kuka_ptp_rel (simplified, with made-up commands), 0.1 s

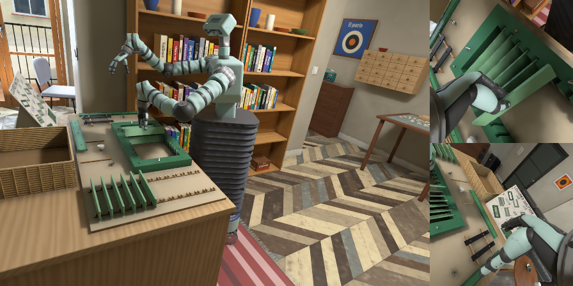R joints 77 17 -16 71 84 -113 32, 613 -25 301, 0 0 -100, 70 72 0, 81, tips 13 -10 103, 18 89 104, 3 90 105. L joints 46 54 -41 108 102 -119 33, 433 262 84, -24 55 -80, -46 66 59, 1, tips 11 -30 104, 19 -43 106, 5 -45 105. Torso joints 256. Base. Camera 275 1520 600, -15 -90 -40, -99 11 13

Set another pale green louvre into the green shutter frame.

L: PTP_REL {A1 -0.19, A2 -0.02, A3 0.00, A4 0.23, A5 -0.40, A6 0.10, A7 -0.16}
L: GRIP(0.0)
